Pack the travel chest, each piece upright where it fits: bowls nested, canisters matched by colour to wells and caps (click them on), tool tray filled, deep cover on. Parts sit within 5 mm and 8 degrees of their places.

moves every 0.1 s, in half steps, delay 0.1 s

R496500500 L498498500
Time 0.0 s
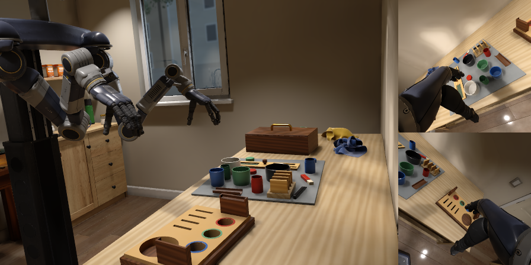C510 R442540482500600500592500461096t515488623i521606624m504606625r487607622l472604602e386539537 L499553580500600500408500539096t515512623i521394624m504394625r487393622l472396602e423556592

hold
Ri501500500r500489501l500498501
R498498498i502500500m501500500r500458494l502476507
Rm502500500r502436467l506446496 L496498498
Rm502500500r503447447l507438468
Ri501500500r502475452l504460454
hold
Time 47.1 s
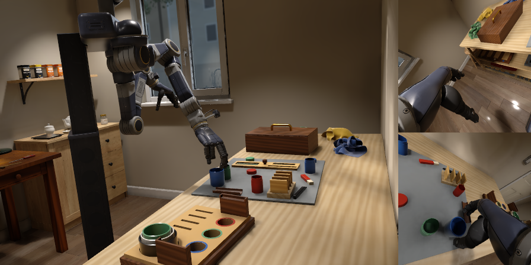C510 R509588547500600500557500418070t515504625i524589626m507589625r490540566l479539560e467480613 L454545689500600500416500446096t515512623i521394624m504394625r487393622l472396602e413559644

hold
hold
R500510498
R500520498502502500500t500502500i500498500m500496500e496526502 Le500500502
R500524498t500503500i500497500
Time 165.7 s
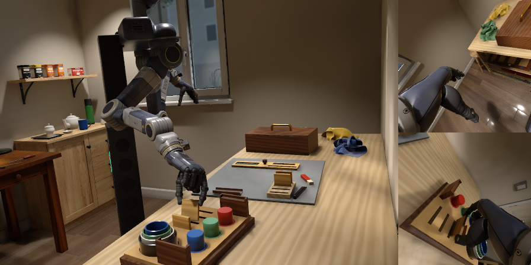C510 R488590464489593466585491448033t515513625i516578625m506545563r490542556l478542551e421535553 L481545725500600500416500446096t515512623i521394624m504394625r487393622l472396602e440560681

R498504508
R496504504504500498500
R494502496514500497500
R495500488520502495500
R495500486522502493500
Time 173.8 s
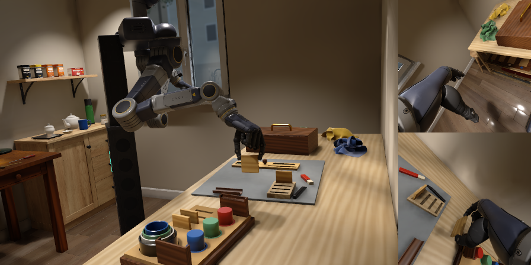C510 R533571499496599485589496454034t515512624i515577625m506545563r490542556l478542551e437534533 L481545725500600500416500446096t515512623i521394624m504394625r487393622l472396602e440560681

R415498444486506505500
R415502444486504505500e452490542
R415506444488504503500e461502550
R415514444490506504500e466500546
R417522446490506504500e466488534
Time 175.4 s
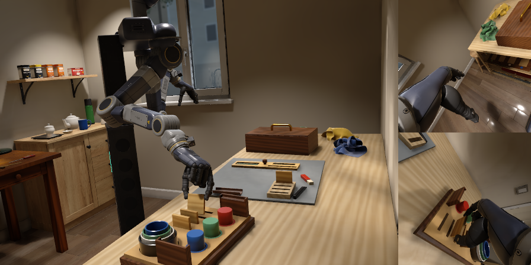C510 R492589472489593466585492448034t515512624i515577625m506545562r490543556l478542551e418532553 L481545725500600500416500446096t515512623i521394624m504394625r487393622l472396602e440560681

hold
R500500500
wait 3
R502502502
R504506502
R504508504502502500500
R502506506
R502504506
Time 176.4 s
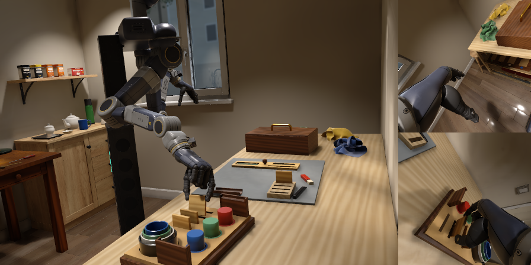C510 R493590472488594467585492448034t515512624i515577625m506545562r490543556l478542551e419533553 L481545725500600500416500446096t515512623i521394624m504394625r487393622l472396602e440560681

R500504508
R498504506504500498500
R494504498512500495500
R494502490518502493500
R495500486522502493500e498474462
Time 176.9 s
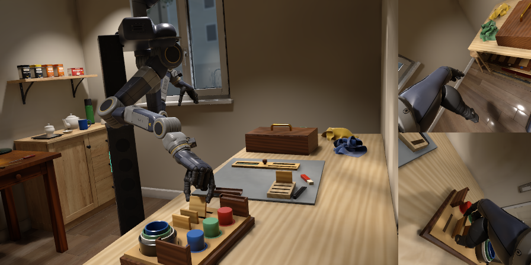C510 R493592473490595472585493447034t515512624i515577625m506545562r490543556l478542551e418532552 L481545725500600500416500446096t515512623i521394624m504394625r487393622l472396602e440560681

R495500486522500493500e506484466
R495498484522502493500e511492475
R497500486520502493500e517502479
R495502488518500493500e519508485
R494504490518500491500e519512489
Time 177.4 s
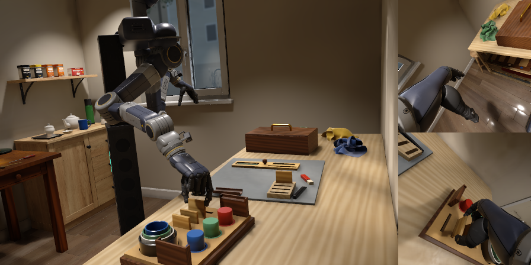C510 R492592470496600492584499445034t515512624i515577625m506545562r490543556l478542551e420528543 L481545725500600500416500446096t515512623i521394624m504394625r487393622l472396602e440559681

R496506494e514512495
R500508500
R500508502
R498510502
R498512502
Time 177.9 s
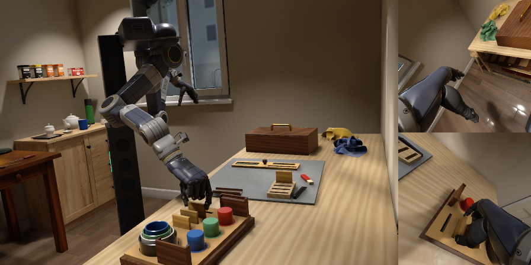C510 R491594469500600501584500445034t515512624i515577625m506545562r490543556l478542551e423531542 L481545725500600500416500446096t515512623i521394624m504394625r487393622l472396602e440560681

R500510502
R500506502
hold
hold
Rt501515498i502486498
Rt500503500i500498500
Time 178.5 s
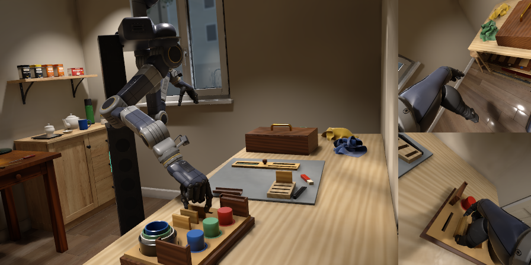C510 R491596469500600500584500445034t515512624i515577625m506545562r490543556l478542551e424531542 L481545725500600500416500446096t515512623i521394624m504394625r487393622l472396602e440560681

Rt500499500i500501500
Rt500497500i500502500
Rt500496500i500503500
Rt500494500i500507500m500499502r500499501l500499501
Rt500496500i500507500m500499506r500499502
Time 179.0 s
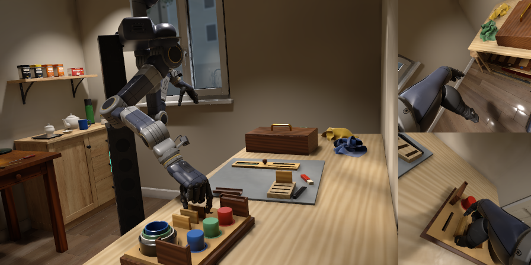C510 R491596469500600500584500445039t514509624i515581625m506545562r490543556l478542551e424532543 L481545725500600500416500446096t515512623i521394624m504394625r487393622l472396602e440560681

Rt500499500r500498506l501498505
R500492500t501501500m500500506r500499504l501499504
R500478500m500500506r501497504
R500462502r500499505l501500505
R504452506m500500504
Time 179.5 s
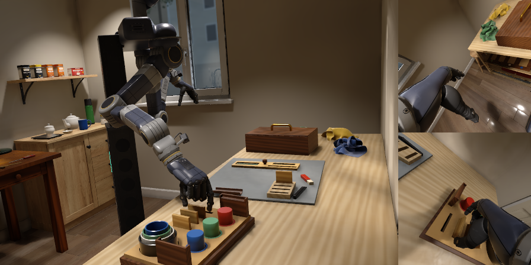C510 R491593469500600500584500445044t515507624i515587625m506544571r490540562l478540555e423531542 L481545725500600500416500446096t515512623i521394624m504394625r487393622l472396602e440560681

R515448513502498500500t500499500i500501500e494492498
R537454530l500500501e502500498
R556464545502498498500r500500501
R569474555504496496500
R577480560506496496500
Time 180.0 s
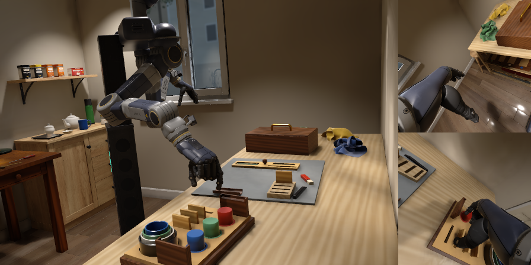C510 R501582476501600502584500446045t515506625i515588625m506544574r490540566l479539559e422529542 L481545725500600500416500446096t515512623i521394624m504394625r487393622l472396602e440559681

R579484562506496496500
R579488562506494496500
R577492562506494496500
R579494562506494496500
R579496562506494496500
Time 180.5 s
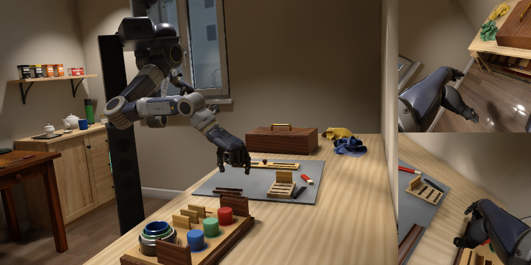C510 R523578493504600508587501451045t515506625i515588625m506544574r490540566l479539559e429532538 L481545725500600500416500446096t515512623i521394624m504394625r487393622l472396602e440559681

R579498562506494496500
R577500562506494496500
R577504564506494496500
R577508562506494496500
R577512562504496496500
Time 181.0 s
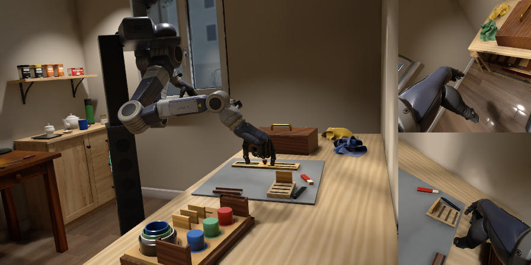C510 R546579511506599514590501456045t515506625i515588625m506544574r490540566l479539559e442537532 L481545725500600500416500446096t515512623i521394624m504394625r487393622l472396602e440559681

R575516560504496496500
R569520555504496496500
R556526547
R540526534502498498500
R521524519
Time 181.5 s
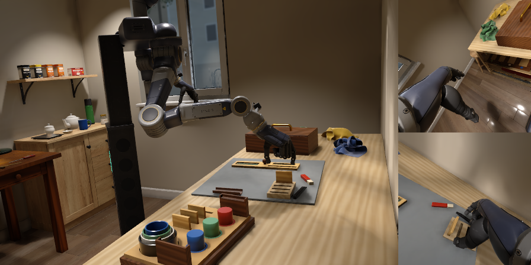C510 R565585526507598518591501459045t515506625i515588625m506544574r490540566l479539559e458541531 L481545725500600500416500446096t515512623i521394624m504394625r487393622l472396602e440559681

R508518508
hold
hold
hold
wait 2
R496498500
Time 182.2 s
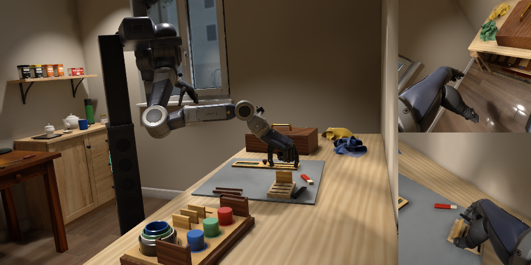C510 R567588527508598519591501459045t515506625i515588625m506544574r490540566l479539559e461542531 L481545725500600500416500446096t515512623i521394624m504394625r487393622l472396602e440559681

hold
hold
R498512500
R496526500t500503500i500497500
R496530500t500505500i500494500r500500499
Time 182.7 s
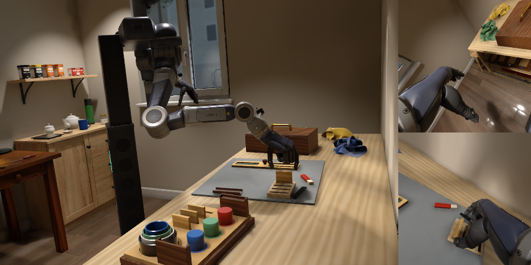C510 R567590527508598519591501459045t515506625i515588625m506544574r490540566l479539559e461543532 L481545725500600500416500446096t515512623i521394624m504394625r487393622l472396602e440559681

R498526500t500502500i500497500r500501500
R498516500t500504500i500495500
R498504500t500503500i500495500
R496502500
Rt500503500i500495500
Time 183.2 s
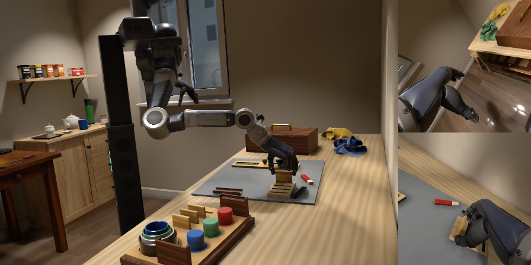C510 R567595527508598519591501459036t515511625i515581625m506544574r490541566l479539559e460544533 L481545725500600500416500446096t515512623i521394624m504394625r487393622l472396602e440559681

R498500502500502500500t500504500
Rt500513499i501487499m500500497r500500497l500500498
Rt501522497i502479496
Rt502523496i503478495m500500497r500500497l501500497
R498496500t502525496i503476495m500500497r500500497
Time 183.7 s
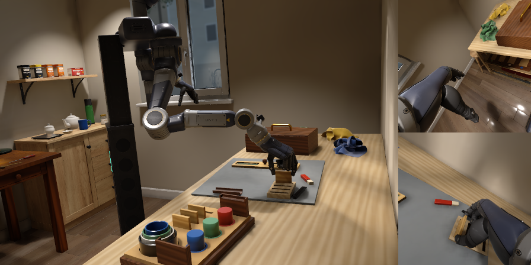C510 R567595527508598519591501459033t515513625i515578625m506544572r490541564l478539558e460544534 L481545725500600500416500446096t515512623i521394624m504394625r487393622l472396602e440559681

R498482500m500500497r500500497l501501498
R496464500m500500497l501500498
R488448495t502525495m500500497r500500497l500500498
R479440487498500500500
R457440472494502500500m500500497r500501497l500500498
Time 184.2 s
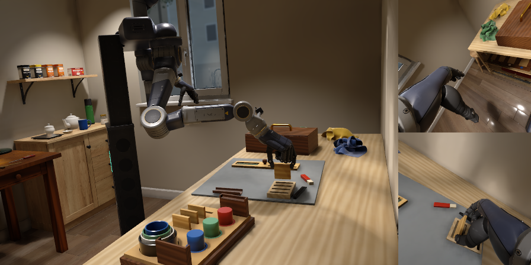C510 R565587526508598518591500458033t515513624i516578625m506544567r490540560l479540554e459543532 L481545725500600500416500446096t515512623i521394624m504394625r487393622l472396602e440559681

R436444457492504502500
R424452450492504504500t502524496m500500497r500501498l500501498
R418460448490504504500
R417466446488504503500
R417470446488504503500m500501499r500501499l500501499
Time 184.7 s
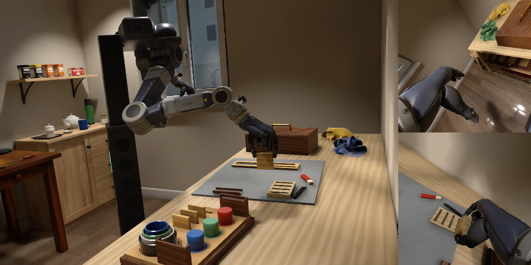C510 R547574513507599509589498455033t515513624i516578625m506544564r490541557l478541552e445538532 L481545725500600500416500446096t515512623i521394624m504394625r487393622l472396602e440559681

R417474446486504503500
R415480444486506503500
R415484444488506505500
R415488444488504505500
R415496442488504503500e460496542
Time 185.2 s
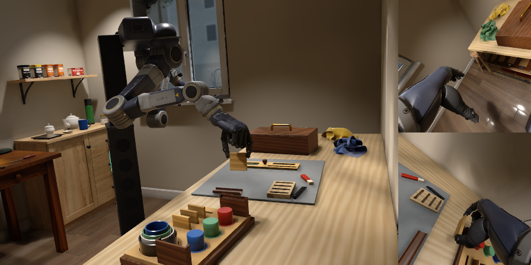C510 R523568497503600496587495451033t515513624i516578625m506545563r490542556l478541551e428532538 L481545725500600500416500446096t515512623i521394624m504394625r487393622l472396602e440559681

R415504442488506503500e471512553
R417514444488506503500e474506545
R420526448490504504500e474496535
R438542459492502504500
R459556474494502502500
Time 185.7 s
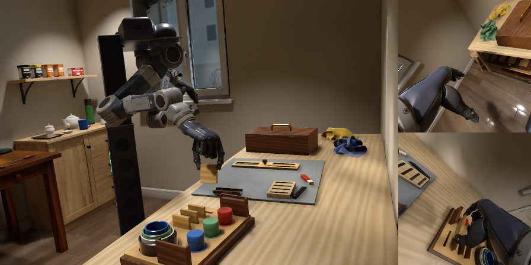C510 R500572481500599485585492448033t515513624i516578625m506545563r490542556l478541551e419531550 L481545725500600500416500446096t515512623i521394624m504394625r487393622l472396602e440560681

R481564487
R494564496
R500550502
R500530502
R500514500
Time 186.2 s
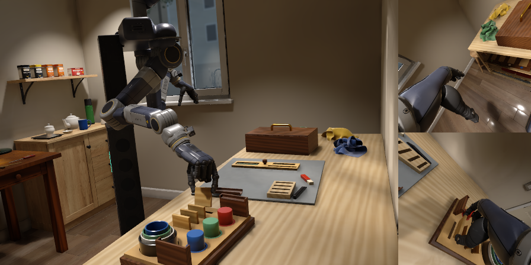C510 R497588479500599483585492448033t515513624i516578625m506545563r490542556l478541551e420535555 L481545725500600500416500446096t515512623i521394624m504394625r487393622l472396602e440560681

R498504500
hold
hold
hold
R502502502500502502500
R504506504
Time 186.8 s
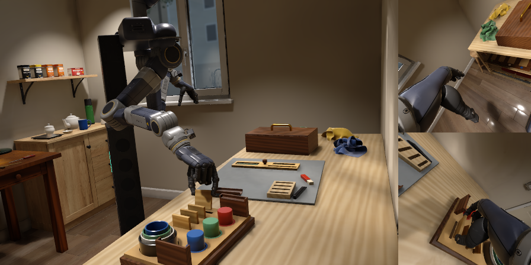C510 R497589479499599483585492448033t515513624i516578625m506545563r490542556l478541551e420536555 L481545725500600500416500446096t515512623i521394624m504394625r487393622l472396602e440560681

R504506506500502500500
R502506506
R500506508
R498506508502500500500
R496502500510500496500t503524496r499501499
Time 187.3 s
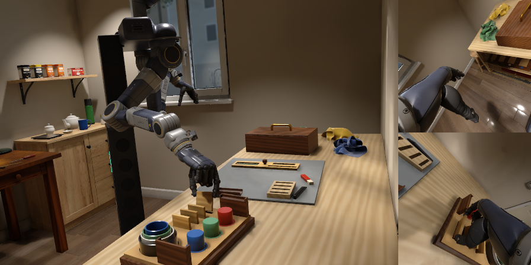C510 R497591480499599483584492446033t515513624i516578625m506545563r490542556l478541551e421537556 L481545725500600500416500446096t515512623i521394624m504394625r487393622l472396602e440560681

R494502490518502493500
R493502486522502493500
R495500486522502493500
R495500486522500493500
R495502488520500493500
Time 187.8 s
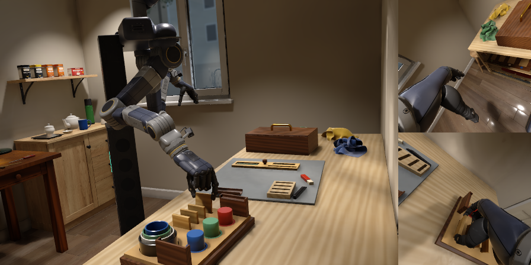C510 R496592478504600502583497444033t516513624i516578625m506545563r490543556l478542551e421534550 L481545725500600500416500446096t515512623i521394624m504394625r487393622l472396602e440560681

R495502488518502493500
R495504488518500491500
R496506492514500493500
R498508498
R500508502
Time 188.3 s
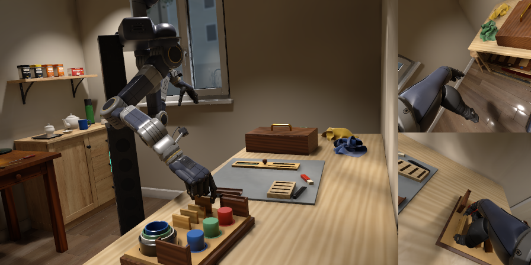C510 R496593476511598518583501444033t517513624i516578625m506545563r490543556l478542551e424532543 L481545725500600500416500446096t515512623i521394624m504394625r487393622l472396602e440560681

R500510502498500502500
R500510502
R500510502
R500508502
hold
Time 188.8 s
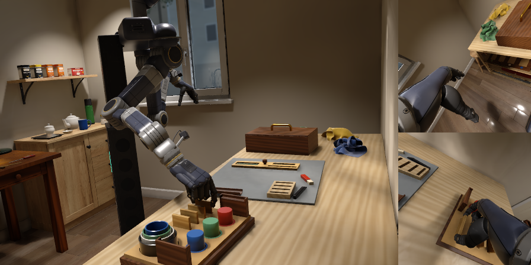C510 R496596476510598517583501444033t517513624i516578625m506545563r490543556l478542551e425533543 L481545725500600500416500446096t515512623i521394624m504394625r487393622l472396602e440560681

hold
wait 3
R500502502
hold
hold
Rt500518498i501482497
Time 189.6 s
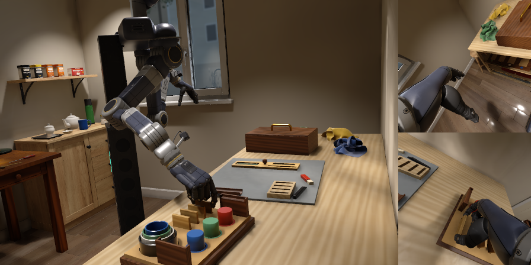C510 R496596476510598517583501444033t516513624i516578625m506545563r490543556l478542551e425533543 L481545725500600500416500446096t515512623i521394624m504394625r487393622l472396602e440560681

Rt500506500i500494500
Rt500499500i500501500
Rt501498500i501502500
Rt501497500i501503500
R500500500t500496500i500504500
Rt499495500i499506500m500499505r500498504l500499501
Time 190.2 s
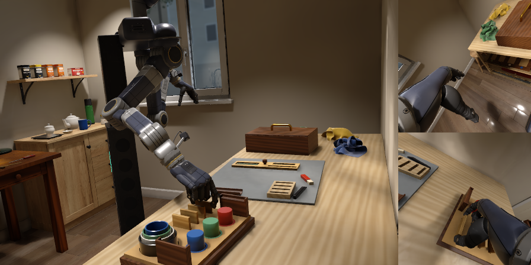C510 R496596476510598517583501444038t517510625i516581626m506545563r490543556l478542551e425534543 L481545725500600500416500446096t515512623i521394624m504394625r487393622l472396602e440560681

Rt499497500m500499506r500499504l501498505
Rm500500506r500498507l500499504
Rt499500500m500500506r500500504l500499503
R498496500m500500505r500500503l500500502
R500486500m500499504r500500502
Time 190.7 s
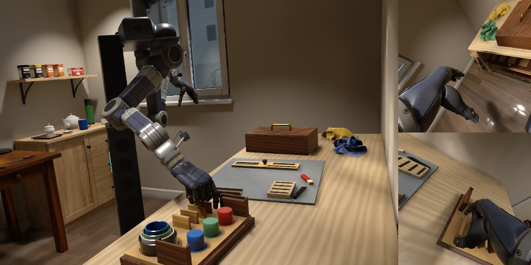C510 R496596476510598517583501444044t515506625i515586626m506544571r490541562l478540555e425534543 L481545725500600500416500446096t515512623i521394624m504394625r487393622l472396602e440560681

R500472502r500500502l501500502
R498460502r500500502
R498454500m500500501r500500502l501500502
R500462500
R500476502r500499501
